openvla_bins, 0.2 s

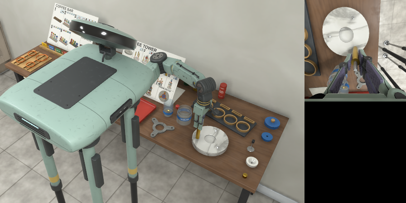R 240 114 1570, -2 75 66, -63 50 -59, 18. Base. Camera 1253, 2 -75 -66

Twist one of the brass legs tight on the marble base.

128 128 128 128 111 113 27 128 128 128
